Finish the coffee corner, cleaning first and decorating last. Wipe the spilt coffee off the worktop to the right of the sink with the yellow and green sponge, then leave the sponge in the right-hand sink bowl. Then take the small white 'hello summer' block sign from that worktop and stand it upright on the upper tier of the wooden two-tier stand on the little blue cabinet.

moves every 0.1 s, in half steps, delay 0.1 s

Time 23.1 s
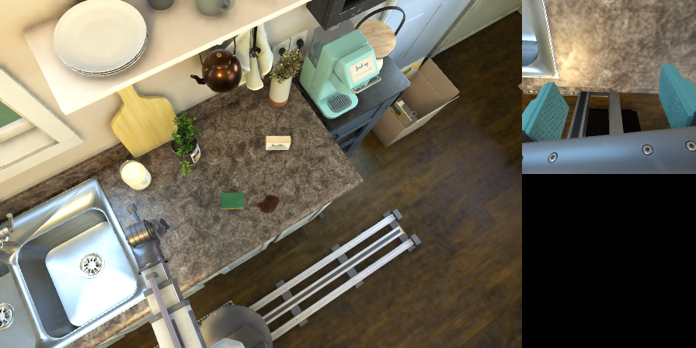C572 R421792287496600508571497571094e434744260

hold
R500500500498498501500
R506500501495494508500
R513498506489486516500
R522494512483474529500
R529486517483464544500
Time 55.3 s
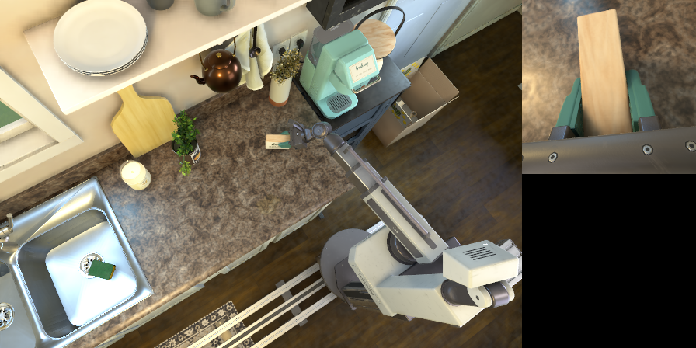C572 R533832395418558499498500600034e588804376

R502440499e504452500
R500442500e504454500
R500444500e502452499
R500446500e500454500
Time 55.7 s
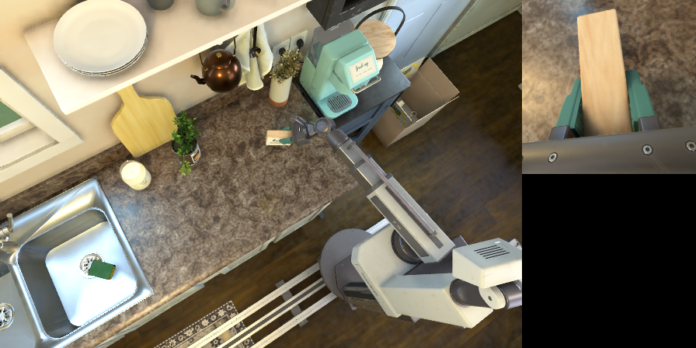C572 R533821395417556499498500600034e588794376

R500446500e502454499
R500446500e500452500
R500444500e502452499
R500444500e502452499
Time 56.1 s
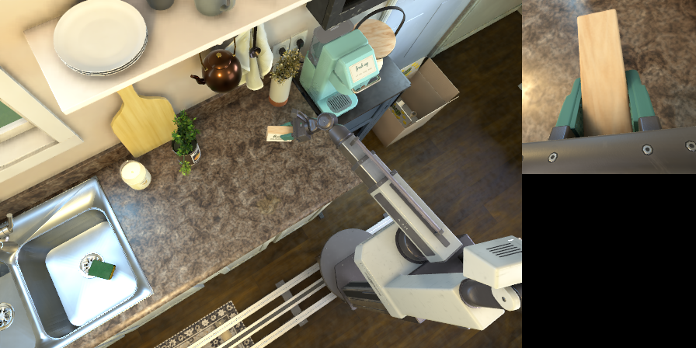C572 R533812395417556499498500600034e588784376

R500444500e502454499
R500446500e500454500
R500446500e500452500
R500452500e500452500
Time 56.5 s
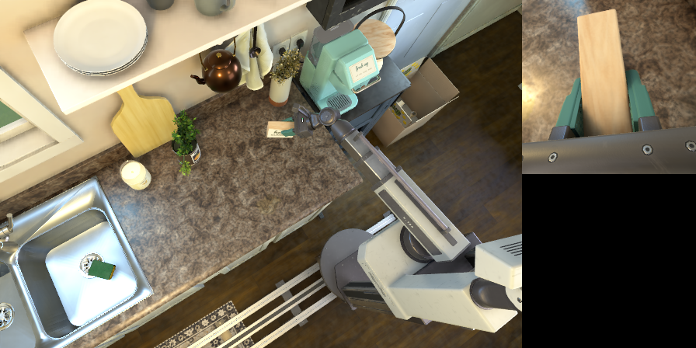C572 R533802395417556499498500600034e588774376

R500462500e497456499
R500474500e497472499
hold
hold
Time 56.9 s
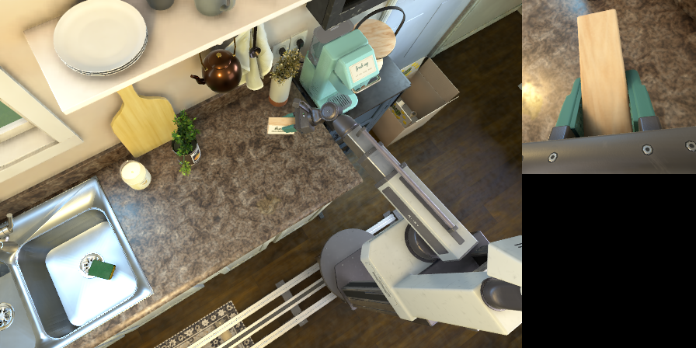C572 R533794395419558499498500600034e588765376

hold
hold
R540500501
R584500502
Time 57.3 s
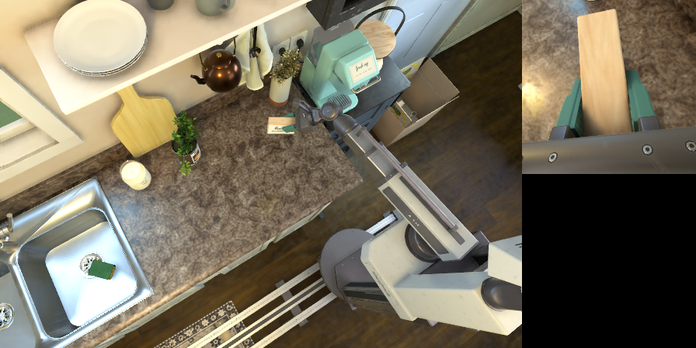C572 R533794395418558499498500600034e588765376

R612498501498502501500
R617500502500504500500
R617502502500504500500
R620500503500506500500
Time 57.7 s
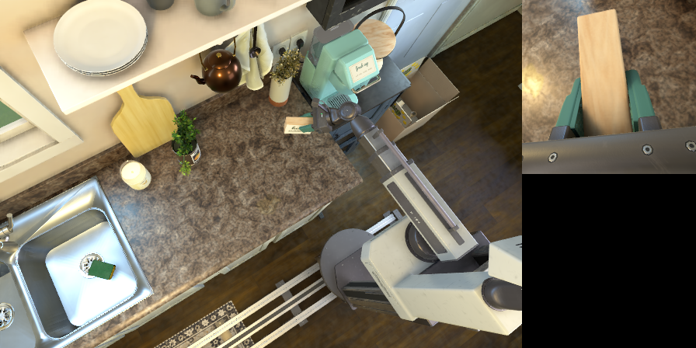C572 R552794396418558499499500600034e605765375

R620500503500506500500
R618502504500508500500
R619502506500510500500
R620502510500512500500
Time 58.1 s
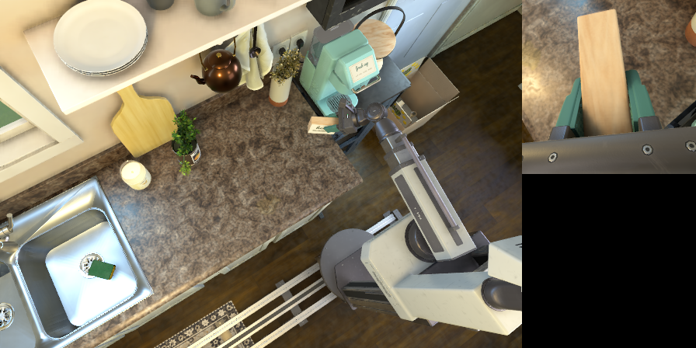C572 R576793396418557503504500600034e625765372

R618502516500518500500
R618502523500522500500
R618500530500528500500
R616500538499532498500
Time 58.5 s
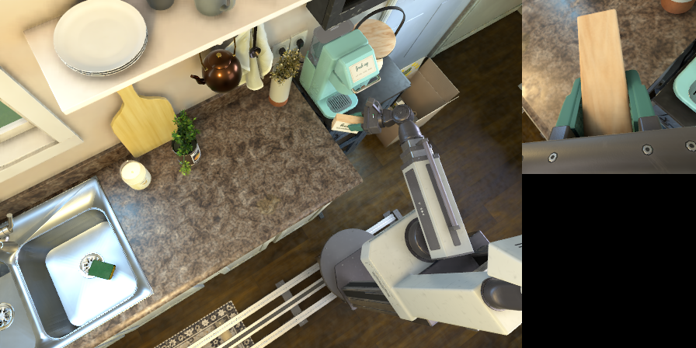C572 R600794399419557512515500599034e644766369

R614500547499538498500
R613500552501540497500
R610502556502540499500
R613502559500540500500
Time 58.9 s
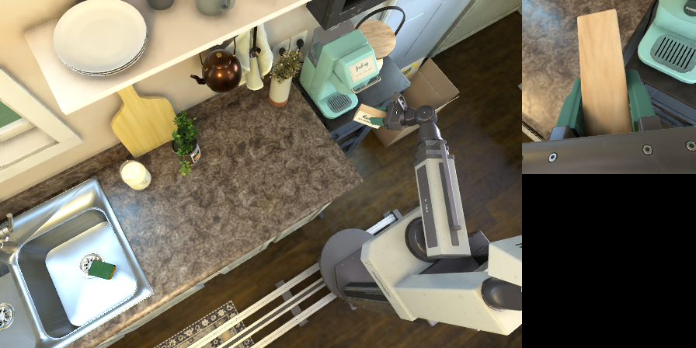C572 R623793408424557531538500592034e659765368

R609502561500540500500
R609500564500540500500
R602500573502540499500
R591500585502540499500
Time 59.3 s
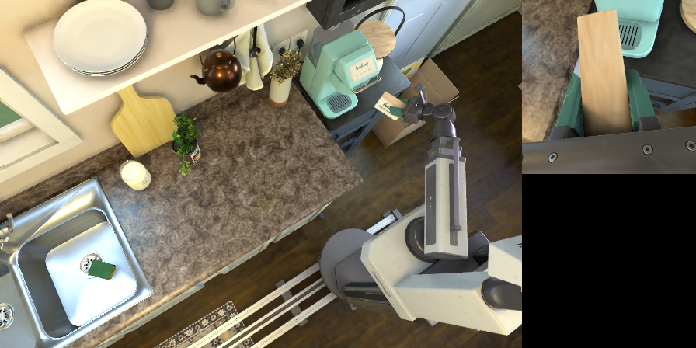C572 R645794420435558550562501579034e672765371

R563502600500540500500
R536500614500540500500
R502500619502536499500
R481500620502532499500
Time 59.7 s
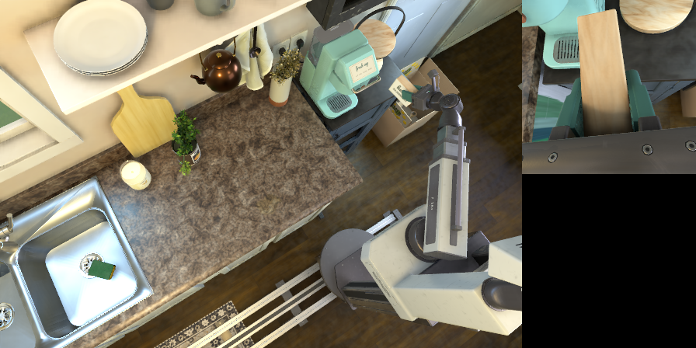C572 R659794439451558565580501559034e677765383

R469498616502530499500
R467498610501528502500
R471498593501524502500
R477498573503520501500
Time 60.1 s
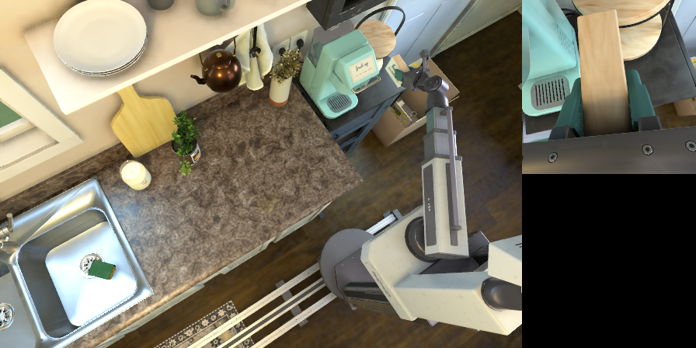C572 R654794462466558574591500541034e668765401

R488498541502512499500
hold
hold
hold
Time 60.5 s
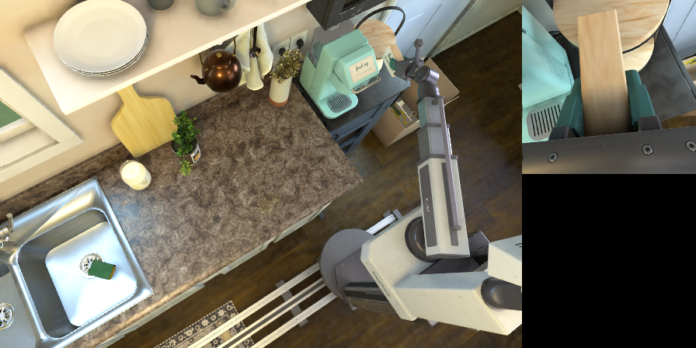C572 R651794472474558577595500533034e663765409

R498500501
hold
R497500507
R487500539
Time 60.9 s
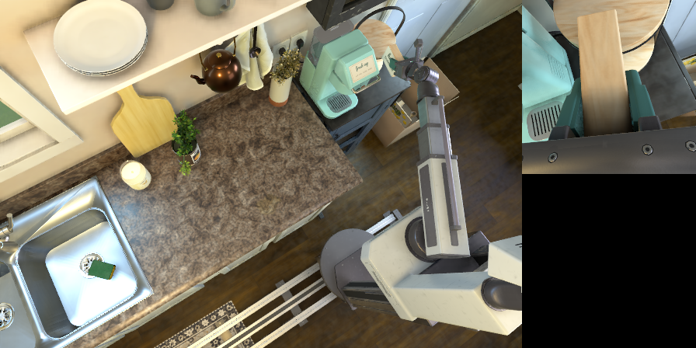C572 R651794472473558577595500533034e663765410

R477500576
R469500602
R470500606
R472498602
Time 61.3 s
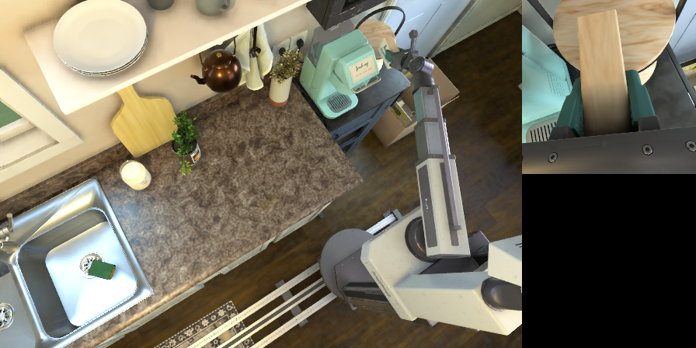C572 R647794485473558577594500533034e660765423

R474498599
R478498585
R481498568
R490498537
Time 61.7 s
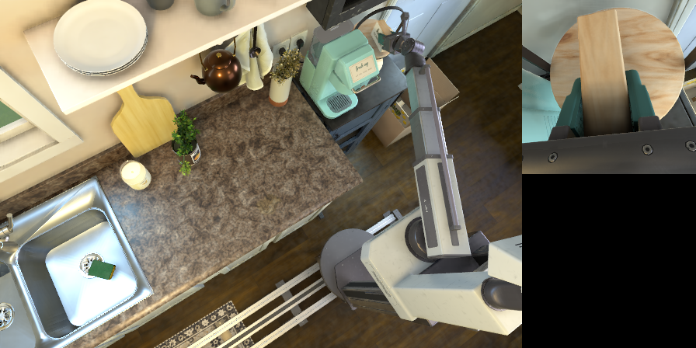C572 R642794505473558577594500533034e655765443

R497498514
hold
hold
hold
